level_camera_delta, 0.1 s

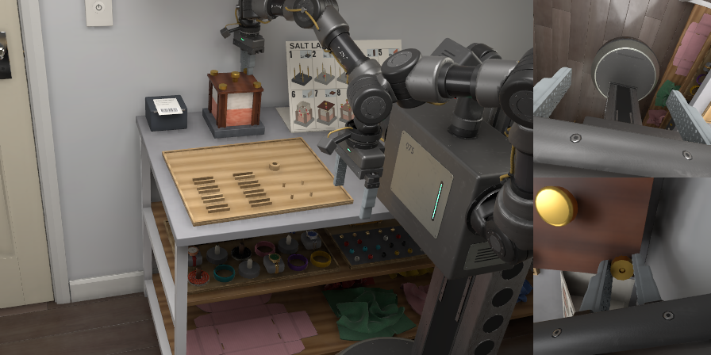R -1 807 2002, 0 100 0, -61 0 79, 24. L 221 675 1060, 0 100 0, -33 0 94, 110. Base. Camera 982, 4 52 85, 100 -8 0

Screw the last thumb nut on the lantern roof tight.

R500500500500560500489 L500500500 B500500500
